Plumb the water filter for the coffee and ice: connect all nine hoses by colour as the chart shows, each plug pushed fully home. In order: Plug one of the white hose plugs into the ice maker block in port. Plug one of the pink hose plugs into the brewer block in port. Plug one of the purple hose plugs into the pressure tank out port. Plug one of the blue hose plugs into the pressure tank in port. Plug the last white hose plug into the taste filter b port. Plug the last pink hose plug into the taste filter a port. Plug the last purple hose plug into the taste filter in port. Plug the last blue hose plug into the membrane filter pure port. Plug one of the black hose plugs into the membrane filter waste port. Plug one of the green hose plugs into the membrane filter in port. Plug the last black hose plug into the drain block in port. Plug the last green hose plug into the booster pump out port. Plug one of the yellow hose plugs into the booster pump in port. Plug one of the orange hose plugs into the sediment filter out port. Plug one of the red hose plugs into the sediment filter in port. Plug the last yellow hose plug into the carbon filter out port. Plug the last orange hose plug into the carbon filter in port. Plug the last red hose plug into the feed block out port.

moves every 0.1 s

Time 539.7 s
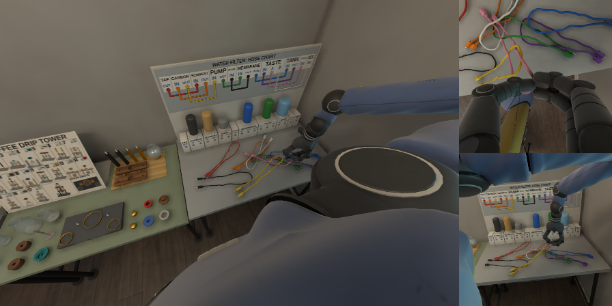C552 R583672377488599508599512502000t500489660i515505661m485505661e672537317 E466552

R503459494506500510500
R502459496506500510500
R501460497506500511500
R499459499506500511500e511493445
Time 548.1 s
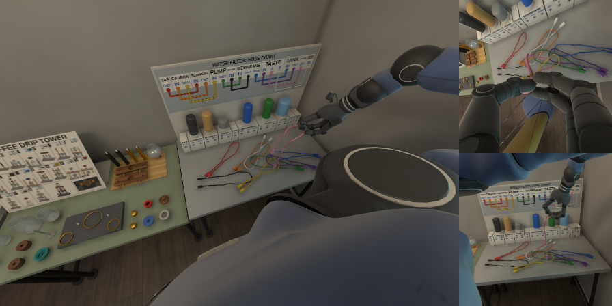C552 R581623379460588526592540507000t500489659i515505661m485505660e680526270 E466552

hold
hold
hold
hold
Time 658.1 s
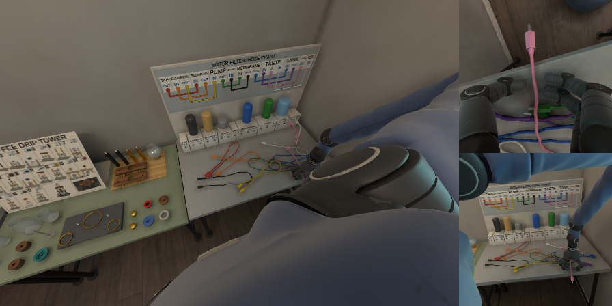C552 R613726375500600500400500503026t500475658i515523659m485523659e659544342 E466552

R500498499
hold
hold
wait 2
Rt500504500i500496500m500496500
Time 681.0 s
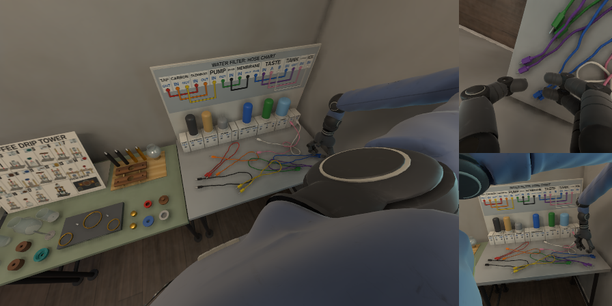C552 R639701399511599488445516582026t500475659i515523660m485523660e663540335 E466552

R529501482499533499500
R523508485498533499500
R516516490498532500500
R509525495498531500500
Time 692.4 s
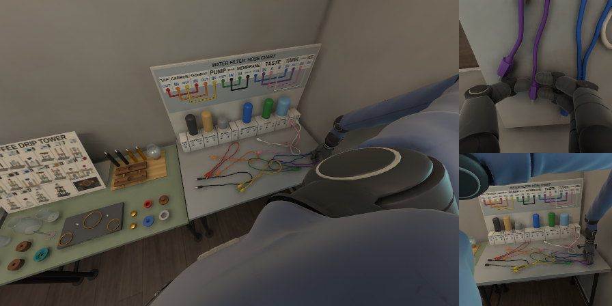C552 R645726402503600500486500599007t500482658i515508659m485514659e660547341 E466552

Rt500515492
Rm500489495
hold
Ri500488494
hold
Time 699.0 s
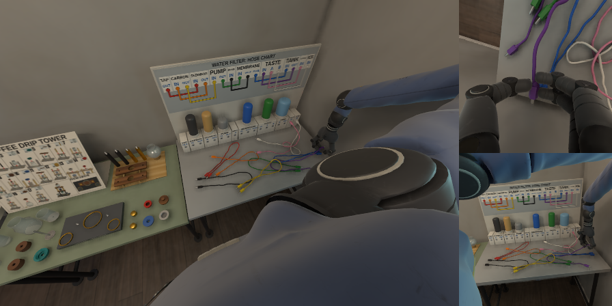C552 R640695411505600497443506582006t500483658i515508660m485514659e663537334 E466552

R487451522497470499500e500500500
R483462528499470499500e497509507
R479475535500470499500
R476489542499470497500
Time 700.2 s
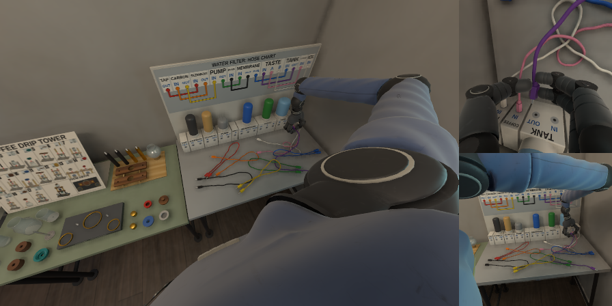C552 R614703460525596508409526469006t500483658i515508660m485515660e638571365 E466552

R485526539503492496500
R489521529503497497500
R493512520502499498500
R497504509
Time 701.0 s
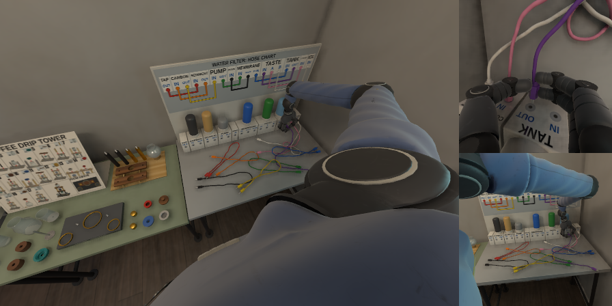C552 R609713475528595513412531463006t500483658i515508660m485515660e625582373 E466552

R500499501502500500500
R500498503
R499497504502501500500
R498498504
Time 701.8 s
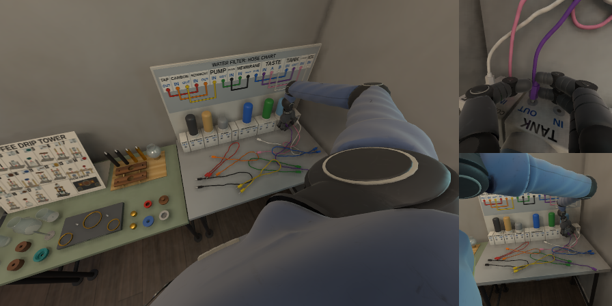C552 R609713479528595515412532465006t500483658i515508661m485515659e624583374 E466552

R498498505
R497498506500501500500
R496498505499502500500
R496498506
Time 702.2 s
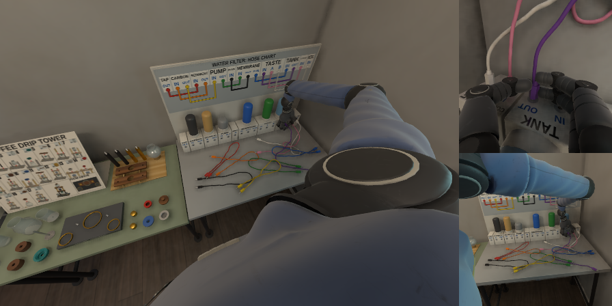C552 R608713480528595514412532466006t500483658i515508661m485515659e621584376 E466552

R496498507
R495498508500501500500
R495498509
R497498506499501500500
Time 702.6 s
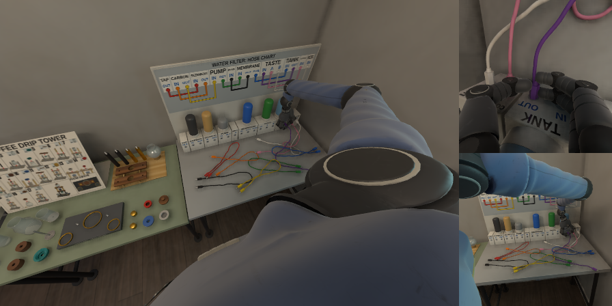C552 R608713482529595514411532466006t500483658i515508661m485515659e619585377 E466552

hold
hold
hold
hold
R498498501i500487492
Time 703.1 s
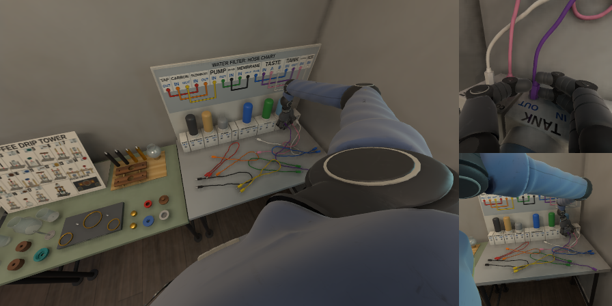C552 R608713482529595514411532467006t500483658i515508661m485515659e619585378 E466552

R500499497t500510494i500492494m500492496
R500499497t500501499i500505498m500501499
R500498498t500494501i500512499m500508501
Rt500493501i500513499m500509501
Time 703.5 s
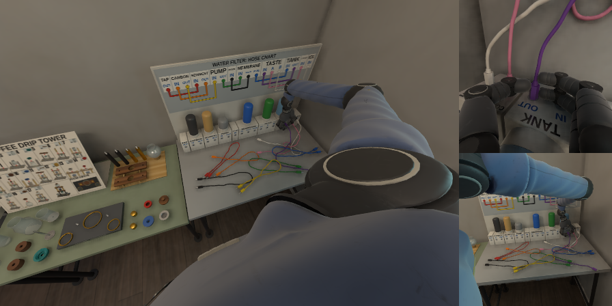C552 R608713481528595513411531467015t500480658i515516660m485518659e620584376 E466552

R499497498t500492501i500512500m500509501
Rt500496500i500506500m500504500
R499495496t500499500i500502500m500501500
R498485490m500499500
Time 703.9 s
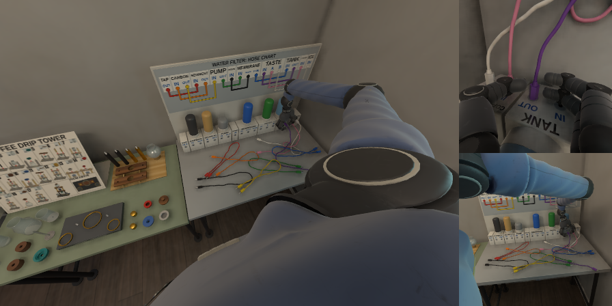C552 R608712480529595513411531467027t500474658i515524660m485524660e621584376 E466552

R499475481500501500500t500501500
R506472465500505501500
R515475453499511504500
R525483453498519507500
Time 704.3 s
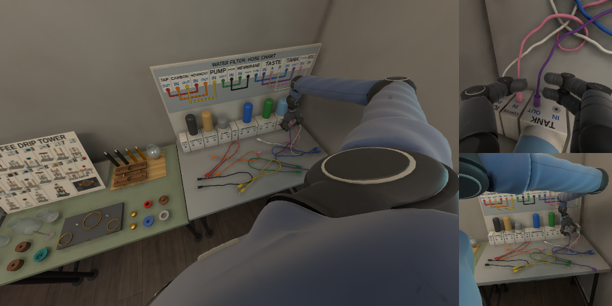C552 R612701464527596510407528478026t500475658i515524660m485523660e634575368 E466552

R532491457498527510500
R536497460499531511500
R538498462500532511500
R537498462502531512500
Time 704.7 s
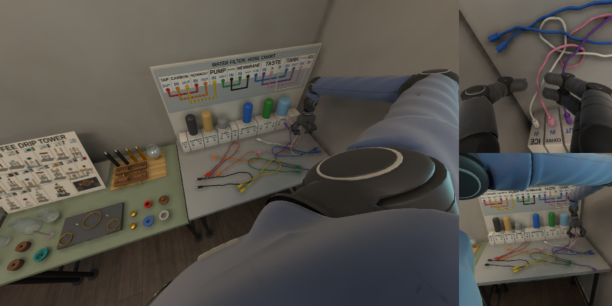C552 R627701447514599501404513523026t500475658i515524660m485523660e646564357 E466552

R539497461504532511500
R538496461505531510500
R538497462506531510500
R535500463507530510500e518465472
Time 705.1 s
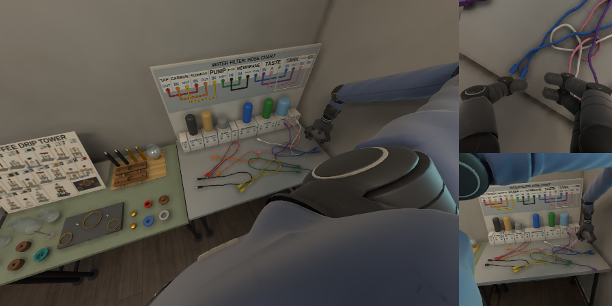C552 R641701433503600504421500561026t500475658i515524660m485523660e657545344 E466552

R534505465508531509500e514470475
R524519475509529508500e507488487
R514533483509525506500
R506533492507516504500
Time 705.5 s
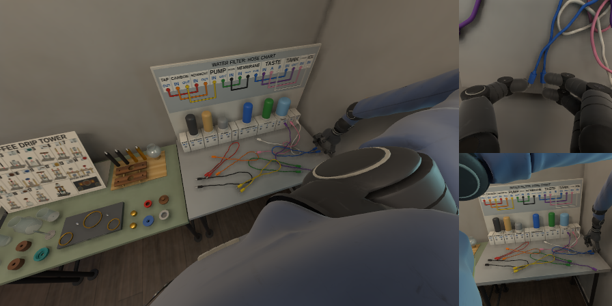C552 R652711423496598518457482588026t500475658i515524660m485523660e661538337 E466552

R502526497504507502500
R500514498
hold
R500497498501500500500
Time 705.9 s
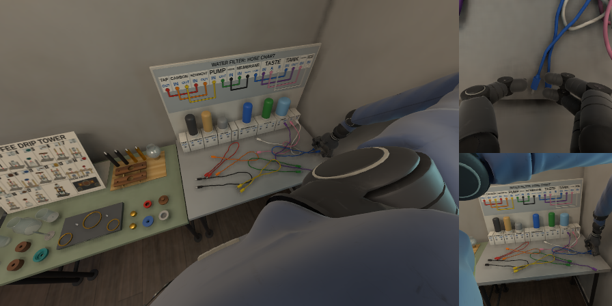C552 R652717422496598520460480589026t500475658i515524660m485523660e661541338 E466552

hold
R500499499
R500502499500504500500
R500504500500508500500
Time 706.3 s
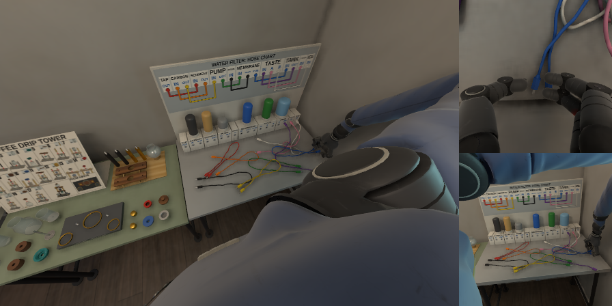C552 R652718422497598521464480591026t500475658i515524660m485523660e661541339 E466552

R500504500501509500500
R501503499501509500500
R500503499500507500500
R499503499
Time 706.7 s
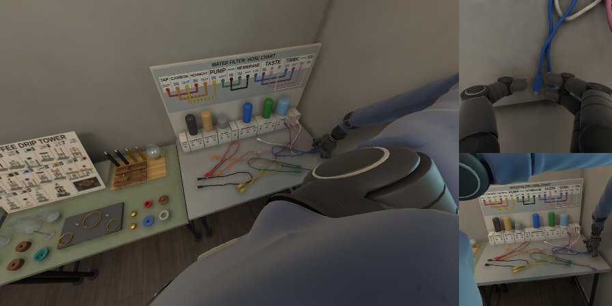C552 R653720423499598521475479595026t500475658i515524660m485523660e660543340 E466552

R499504499
R500504499
R500503499
R500503499
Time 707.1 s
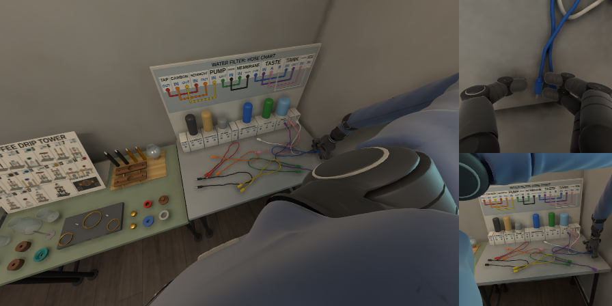C552 R653722423499598521475479595026t500475658i515524660m485523660e660545341 E466552

R500504499
R500504499
R500503499
R499503498
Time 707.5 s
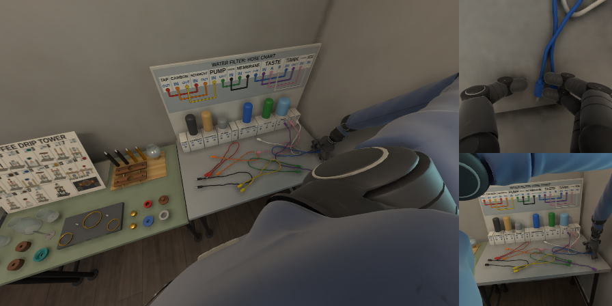C552 R653725423499598521475479595026t500475658i515524660m485523660e659547342 E466552

R499504498
R499498499
Rt500499501
hold
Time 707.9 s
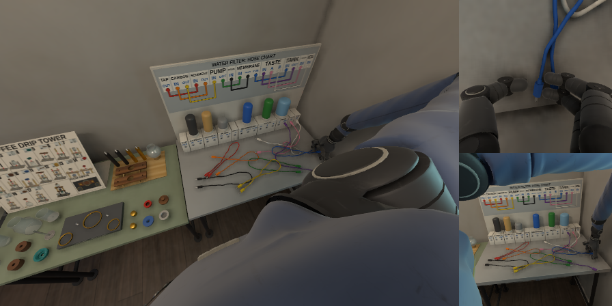C552 R653725423499598521475480595025t500476658i515524660m485523660e659547342 E466552

hold
hold
hold
R500499497
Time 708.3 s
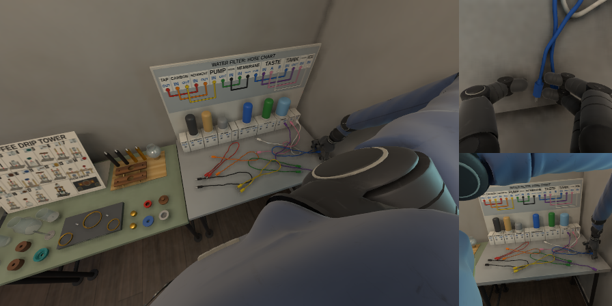C552 R653725423499598521475479595025t500476658i515524660m485523660e659547342 E466552

R500500496501501500500
R500500495501502500500t500499501
R500500494500503501500
R501501495
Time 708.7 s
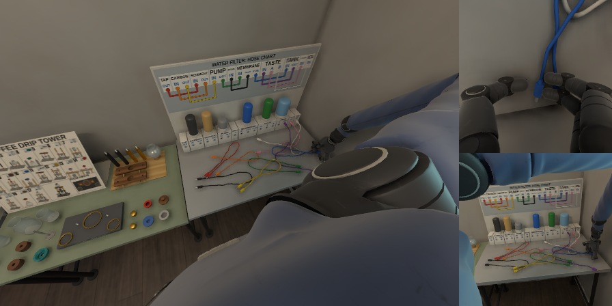C552 R653725421499598521477479595025t500476658i515524660m485523660e659546342 E466552

R501501495501502500500
R501501492501504500500t500497501
R501502489501505500500t500497502
R501501488501505500500t500496502
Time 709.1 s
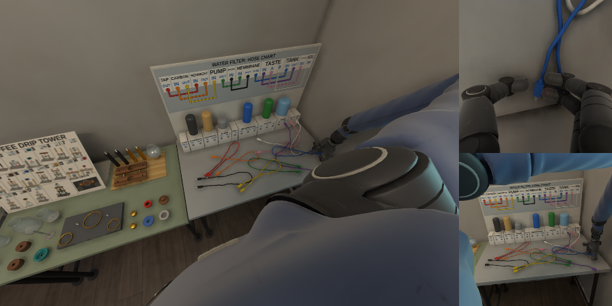C552 R653725419501598521483479596024t500477658i515524660m485523660e660545341 E466552

R500501487501506500500
R500501488501506500500t500495502
R500501488501506500500
R500502488501506500500
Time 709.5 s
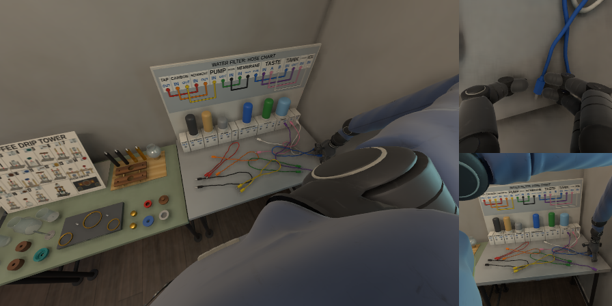C552 R654725414503598521492479598025t500476658i515524660m485523660e660544340 E466552

R499502489501505501500t500495502
R499502492501503501500
Rt500495503
Rt500495503
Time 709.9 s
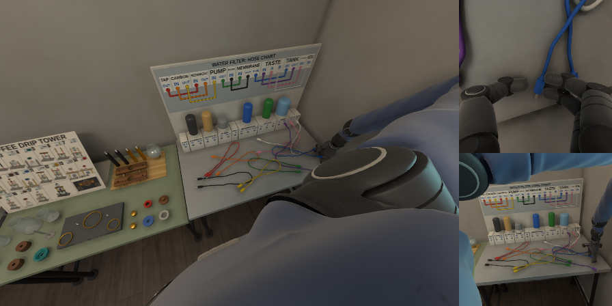C552 R654725412503598521495479598025t500476658i515524660m485523660e661543340 E466552

hold
R499502498500500500500t500494503
R497501499495500500500
R495501502491500500500
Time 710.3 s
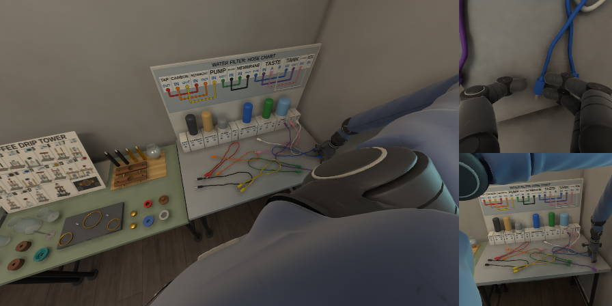C552 R653725413503599515495485599027t500474659i515524660m485523660e660544341 E466552

R495500504489500500500
R494499504488500500500
R496501502491500500500t500499501
R498502501t500501501
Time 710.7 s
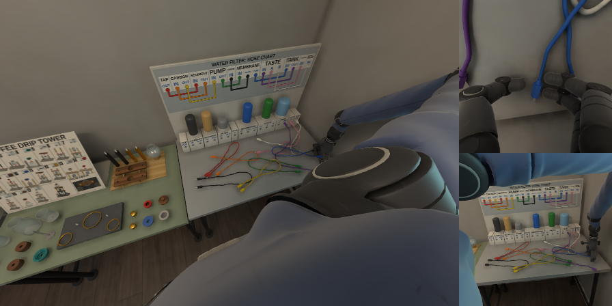C552 R652725413503600500495500600030t500471660i515524660m485523660e658550344 E466552

R499504499t500501501
R499497498t500502501
Rt500502501
hold
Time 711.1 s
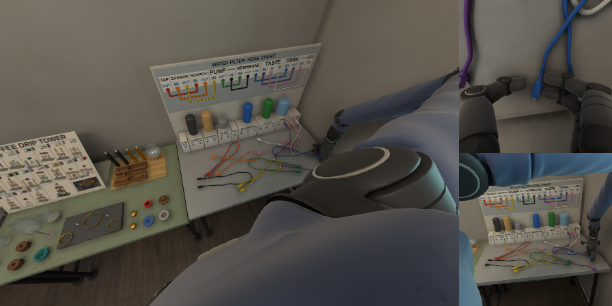C552 R651725414503600500495500600027t500474660i515524660m485523660e657550345 E466552

Rt500502498
hold
R500498499
R500498500t500505499i500495500m500495500
Rt500504500
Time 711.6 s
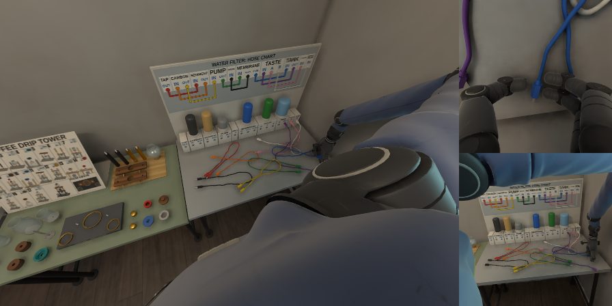C552 R652725414503600500495500600024t500476658i515523660m485523660e657550344 E466552

Rt500504500m500495500
Rt500503500i500495500m500495500
Rt500503500i500495500m500495500
Rt500503500m500495500
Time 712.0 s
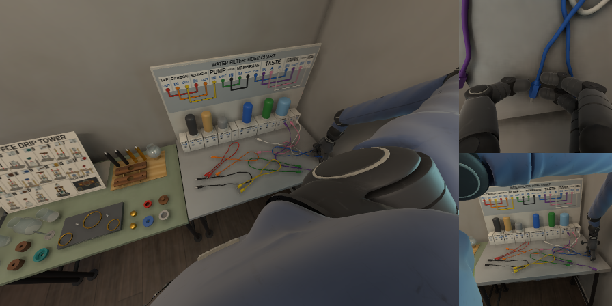C552 R651725414503600500495500600013t500481658i515517660m485516660e657551344 E466552

Rt500503500i500495500m500495500
Rt500499500i500495500m500501500
R499500498i500495500m500501500
R499501499i500494500
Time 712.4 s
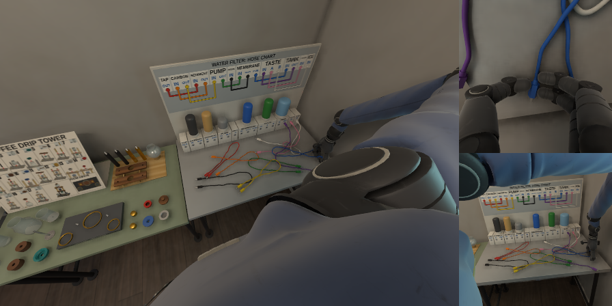C552 R651725414503600501495500600010t500481659i515512660m485515660e657551345 E466552

R500501499i500495500
Ri500495500
R500501498i500494500
Rt500503499i500498499m500498499
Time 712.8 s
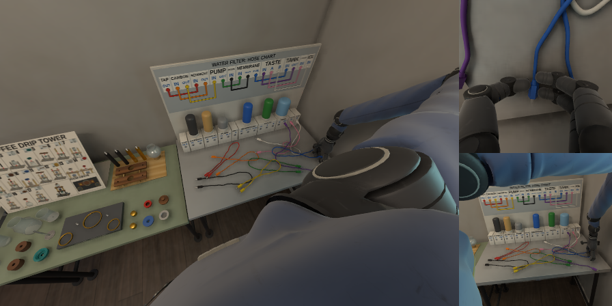C552 R651726414503600501495500600010t500480658i515509661m485515660e657551345 E466552

Rt500505498i500498498m500497498
Ri500498498
Rt500505499m500496499
Rt500505499i500496499m500496499
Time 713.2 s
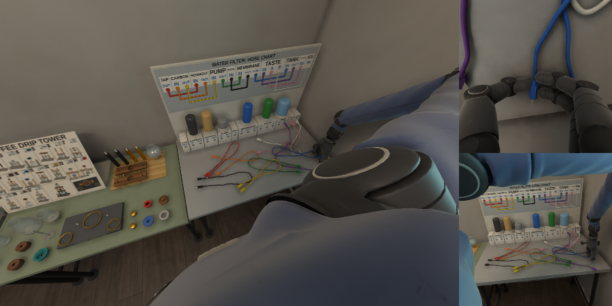C552 R651726414503600501495500600009t500481658i515509660m485515660e657551345 E466552

hold
R500501499t500506498i500495498m500495498
hold
R500494499500499500500t500507497i500494498
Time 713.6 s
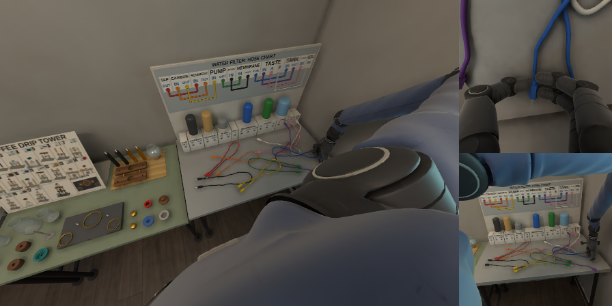C552 R652726414503600500495500600008t500481658i515509660m485515660e657551345 E466552

R500481499499497500500
R499466500499493500500t500508496i500493497m500493497
R499451501498487500500t500509496i500493496
R499442503497481500500i500492496m500492497
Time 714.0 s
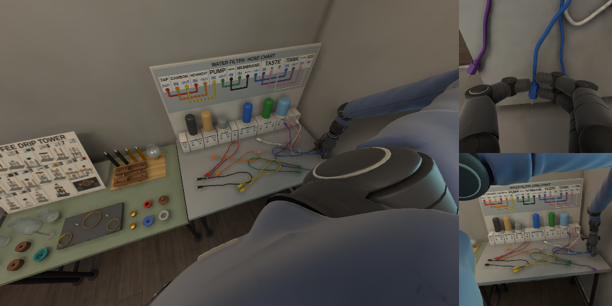C552 R651713414503600499483501599007t500482658i515508661m485514660e659543340 E466552

R499440505496476499500t500510495m500492496
R495442509496474499500i500491495
R490445515498473501500
R484450522500473503500t500511494i500490494m500491495
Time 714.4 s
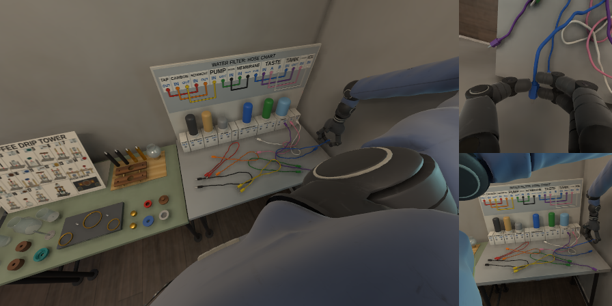C552 R649688419504600498447504585007t500482659i515508661m485514660e662532335 E466552

R478455528502473505500e500500500
R471465531503472504500e498511506
R463477533502471500500t500512494i500489494m500490495
R457492533501472496500
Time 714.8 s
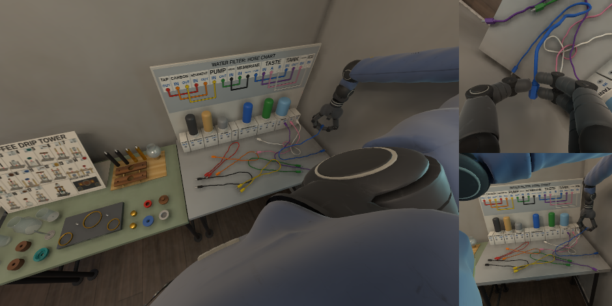C552 R636672434500600502416499554006t500482658i515508661m485514660e661534337 E466552

R453504532500473493500t500513493m500489495
R451514529499474490500t500514492i500488493m500488494
R452522526498473488500
R457530523497473487500
